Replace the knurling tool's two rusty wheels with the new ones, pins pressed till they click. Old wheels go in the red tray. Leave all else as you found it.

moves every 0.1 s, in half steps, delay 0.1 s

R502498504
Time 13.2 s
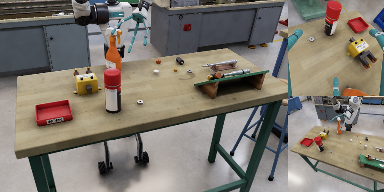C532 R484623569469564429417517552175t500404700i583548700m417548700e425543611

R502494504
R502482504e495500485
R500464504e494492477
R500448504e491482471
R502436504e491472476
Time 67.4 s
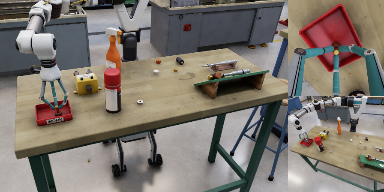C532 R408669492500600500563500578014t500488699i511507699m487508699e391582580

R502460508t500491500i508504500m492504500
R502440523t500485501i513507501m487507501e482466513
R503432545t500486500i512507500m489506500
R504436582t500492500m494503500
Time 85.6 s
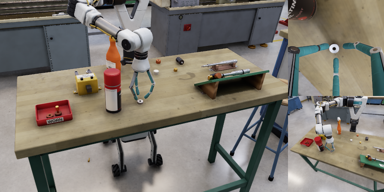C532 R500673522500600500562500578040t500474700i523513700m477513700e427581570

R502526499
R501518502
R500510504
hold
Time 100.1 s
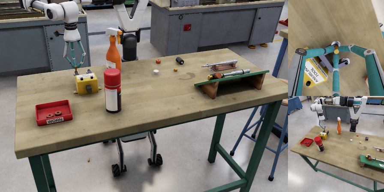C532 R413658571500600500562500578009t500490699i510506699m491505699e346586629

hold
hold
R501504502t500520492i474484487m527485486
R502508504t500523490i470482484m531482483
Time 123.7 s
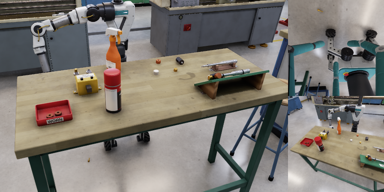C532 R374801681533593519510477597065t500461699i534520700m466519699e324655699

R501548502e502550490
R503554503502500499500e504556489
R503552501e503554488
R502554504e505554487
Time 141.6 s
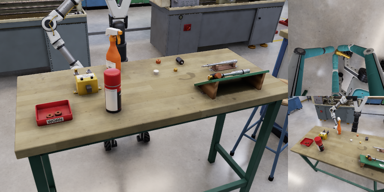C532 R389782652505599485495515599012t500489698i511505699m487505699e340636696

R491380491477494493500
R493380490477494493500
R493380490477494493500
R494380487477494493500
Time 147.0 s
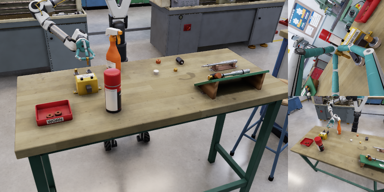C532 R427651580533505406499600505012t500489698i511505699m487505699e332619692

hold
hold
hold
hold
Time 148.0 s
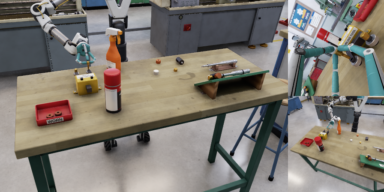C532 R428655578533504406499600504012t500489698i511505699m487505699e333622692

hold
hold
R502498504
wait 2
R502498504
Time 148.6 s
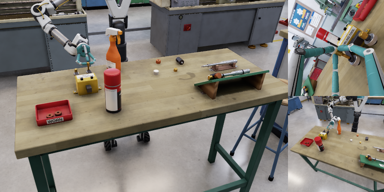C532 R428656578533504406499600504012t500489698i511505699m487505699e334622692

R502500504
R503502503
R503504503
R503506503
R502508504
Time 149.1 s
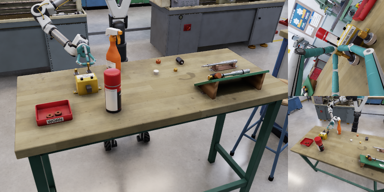C532 R428657578533504406499600504012t500489698i511505699m487505699e334623692

R502508504
R501508502
R502506504
hold
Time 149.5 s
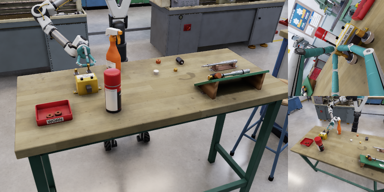C532 R428658578533504406499600504011t500489698i511504699m487504699e334624692

R502500504t500498501i500503500m501503500
Rm502504501
Ri500504500
Ri499503500
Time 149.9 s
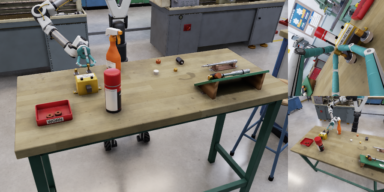C532 R428659578533504406499600504015t500487699i513506700m487507700e334624692

Ri498502500m503501500
hold
R503494501m503500499
hold
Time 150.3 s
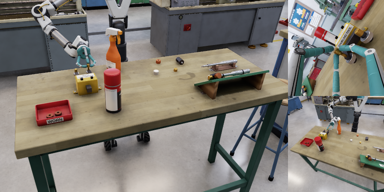C532 R428659578533504406499600504016t500487699i513508700m488508700e334624692

Ri497500500
Ri496499499m503499499
R502496504
hold
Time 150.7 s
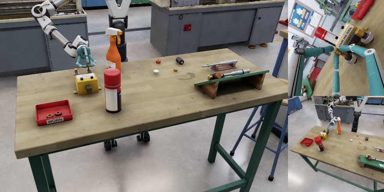C532 R428658578533504406499600504015t500487699i513508700m488508700e334624692

Ri496498499
Rm504498498
Rt500494500i502501498m498502498
Rt500492500i505504498m495504498
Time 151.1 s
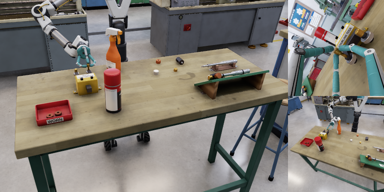C532 R428658578533504406499600504015t500487699i512507700m488507700e334624692

R502498504i505504498m494505499
Ri504503501m495502501
Ri502500501
hold
hold
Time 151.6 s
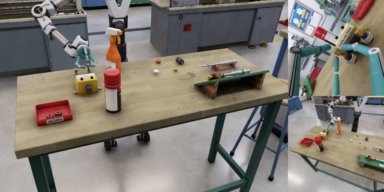C532 R428659578533504406499600504030t500479699i518511699m481511699e334624692

hold
R501494502
R503490501
R503476503501500502500
R503460503505500502500
R501450502512500501500
R501454502522500501500
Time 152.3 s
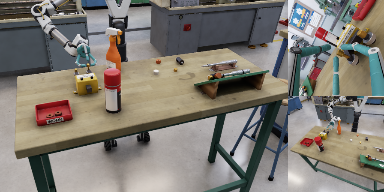C532 R428655578533506406498600506030t500479699i518511699m481511699e333621692

R502464499531502501500
R504472500538502500500
R504474500540504501500
R504476500542504501500
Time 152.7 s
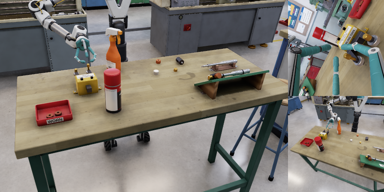C532 R428650578532523408498597524030t500479699i518511699m481511699e331613690

R502478499542506501500
R504482500542506501500
R504484498543506502500
R504486500543506502500
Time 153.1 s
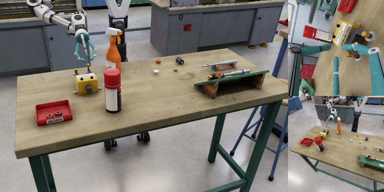C532 R428648577529544415499589546030t500479699i518511699m481511699e331607687

R504486498543508502500
R506486499541508503500
R506488499542508505500
R505488497542510505500
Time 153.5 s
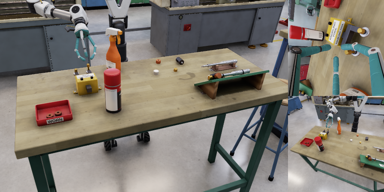C532 R428648577525564427501575566030t500479699i518511699m481511699e336605680

R505490497542510505500
R505492497542510505500
R505492497540510506500
R505492497540512506500
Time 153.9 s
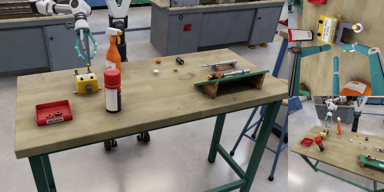C532 R428648577520580444503557582030t500479699i518511699m481511699e343604671

R506494495541512508500
R506496495541512508500
R506498495539512508500
R505498496537512509500
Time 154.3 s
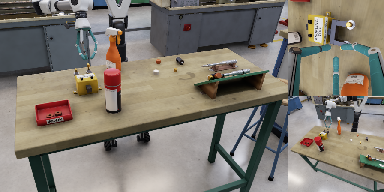C532 R429648577513592463507536593030t500479699i518511699m481511699e353602662

R505500496538514511500i499500500m501499500
R505500496538514511500t500503499i495497499m505497499e571480454
R505502496536512512500t500501500i499499500m501499500
R505502496531512510500t500502500i498499500m502499500
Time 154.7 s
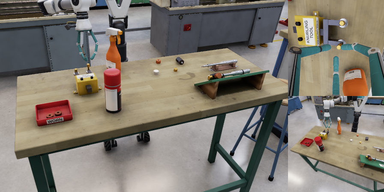C532 R429649577506599484513515598025t500480699i516509699m484509699e366599654

R504504498526510508500t500503500i497498499m503498499
R502506499519508507500t500500501i499500500m501499500
R503506501i502501501m499501501
hold
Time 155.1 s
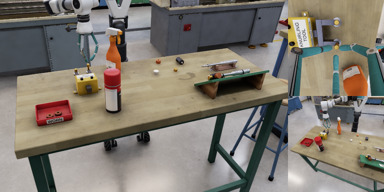C532 R429651577501600499518501598022t500482699i514508698m485508699e374598650

R502500504501500502500
hold
hold
hold
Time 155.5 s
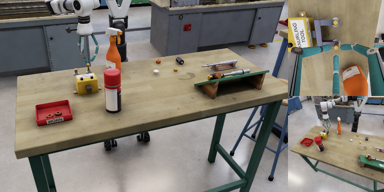C532 R429651577500600500518500598026t500481700i517510700m484510700e374598650

hold
R500500504t500504500i497499500m503498500
R501504506t500506500i496497500m505497500
R501506506t500506500i495497500
R502504504t500506500i496497500m505497500
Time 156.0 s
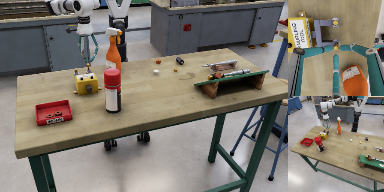C532 R428652577500600500518500598016t500486700i513507700m488507700e374598650

R502504504t500506500i495498500m505497500
R502504504t500506500i495498500m505497500
R502504504t500506500i495498500m505497500
R502502504t500506500i496497500m505497500
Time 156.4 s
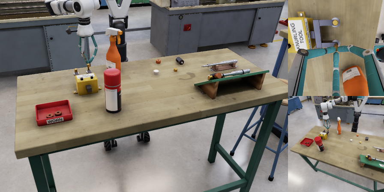C532 R428653577500600500518500598004t500493700i508505700m493504700e374599650

R502502504i496497500m504497500
R502504504t500503499i498498499m503498499
R502504504t500507497i493496497m508495496
R502504504
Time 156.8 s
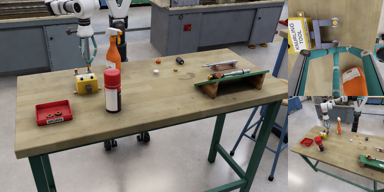C532 R428654577500600500518500598000t500495700i506504700m495504701e374599650

R502506504
R502508504m507495497
R502510504t500508497i491494496m510493496
R502512504t500513495i485490493m516490493
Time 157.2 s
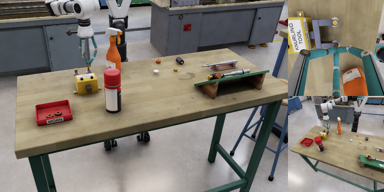C532 R429655577500600499518501598000t500496700i505504700m495504700e374600650

R501516502
R501520502t500509497i490494496m511493496
Rm510493496
hold
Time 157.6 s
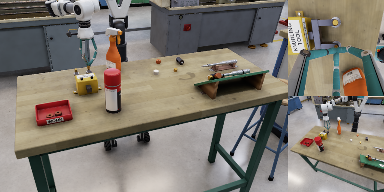C532 R429657577500600499518501598000t500497700i505504699m496504700e374601650

hold
R500512504
R500516504
R500520504
R501524502
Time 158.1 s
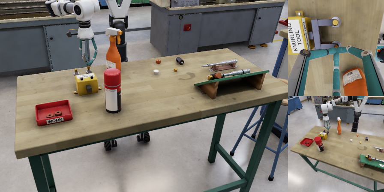C532 R429657577500600499518501598000t500497699i505504699m496504699e374601650

R501530502
R501532502
R499536503
R501530502
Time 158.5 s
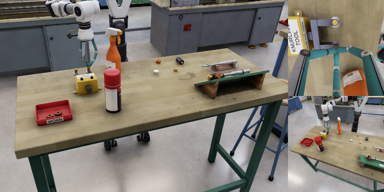C532 R429660577500600499518501598000t500497699i505505700m496504699e374602650

Ri490493496
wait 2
R502524504
hold
R502518504
R502508504
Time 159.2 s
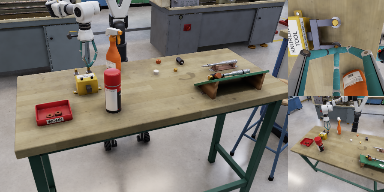C532 R429660577500600499518501598000t500497699i505504699m496504699e374602651

R502500504t500502499i495496498m505496498
R502494504t500492499i504501499m495501499
R502492504t500485500i510505500m488505500
R502490504t500486500i510506500
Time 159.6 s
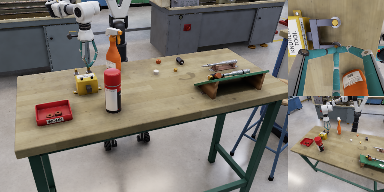C532 R429660577500600500518500598002t500492699i507504699m494504699e374602650

R500488504500502500500t500492501
hold
Ri501500500
R502500504
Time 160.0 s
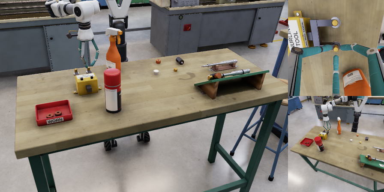C532 R428659577500600500519500598024t500481700i516510699m484509699e374601650

R502504504
R502510504
R502514504
R502516504t500503500i498499500m502499500
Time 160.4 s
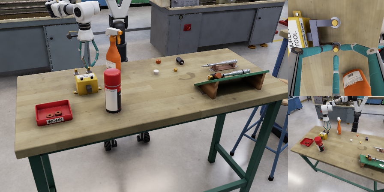C532 R428660577500600500519500598024t500481700i516509699m484509699e374602651

R502514504t500505500i496498500m504498500
R502510504t500505500
Rt500505500i496498500m504498500
Rt500505500i496498500m504498500
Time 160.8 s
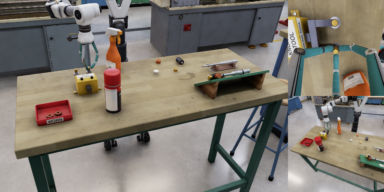C532 R429663577500600500519500598015t500487700i512507699m488507699e374603651

R502498504t500501500i496498500m504498500
R502498504i496497500m500499500
Rt500506498i495497498m505497498
Rt500513495i488493494m513492494
Rt500514495i486492494m515491494
hold
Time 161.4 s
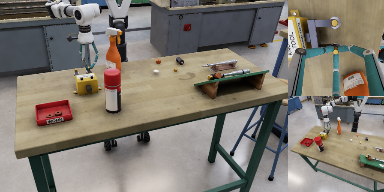C532 R428663577500600500519500598010t500489699i510506699m490506699e374603651

R502498504m514491494
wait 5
R502496504
hold
R502494504
hold
hold
hold
Rt500509497i490494496m510493496
R502496504t500503499i496498499m504498499
Rt500499500i501500500m499500500
Rt500499500i501501500m499501500
R502498504t500498500i502501500m498501500
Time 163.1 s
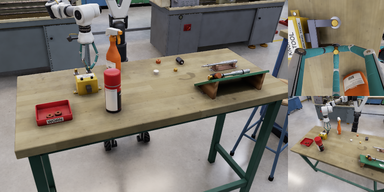C532 R429663577500600500519500598014t500487699i512507700m488507700e374603651

R502496504t500498500i502501500
R502482504t500495500i505503500m495502500
R503464505t500489500i509505500m491505500
R502450508490500498500t500485500i513507500m487507500
R501444511481500498500t500488500i511506500m489506500
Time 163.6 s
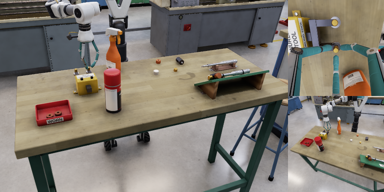C532 R429658577500600499519501598035t500475699i520512700m480512700e373602651

R499446516470500496500e439488526
R498448521463500495500t500498500
R498452525458500495500
R498454529456500496500
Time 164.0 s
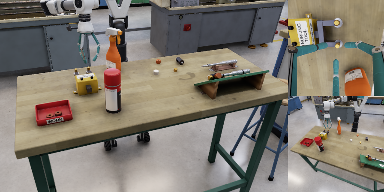C532 R428650578503598479519520596049t500469699i527516700m473515700e362600656

R497456532455500494500
R498458534457498493500
R498464534462498493500
R499468531467500495500
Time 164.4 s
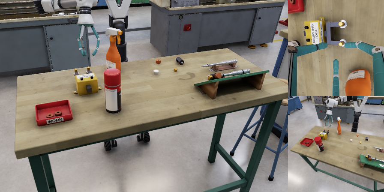C532 R428643581505590457520541589049t500469699i527516700m473515700e353601662

R500474524474500496500
R502480519481500498500
R501488513488500499500
hold
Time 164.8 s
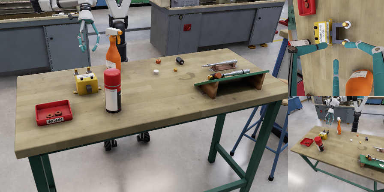C532 R428639584507582444521554582049t500469699i527516700m473516700e345601668

hold
hold
hold
hold
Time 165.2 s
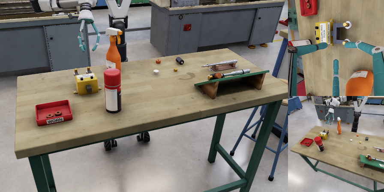C532 R428639584507582443521554581049t500469699i527516700m473516700e345601669

hold
hold
hold
hold
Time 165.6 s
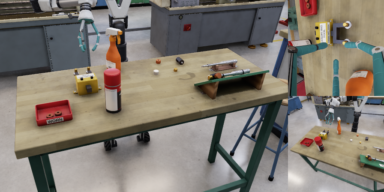C532 R428639584507582443521554581049t500469699i527516700m473516700e345601669

hold
hold
hold
hold
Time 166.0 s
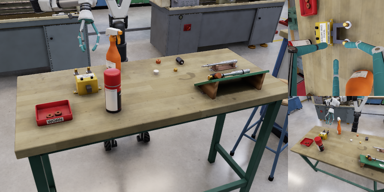C532 R428639584507582443521554581049t500469699i527516700m473516700e345601669

done
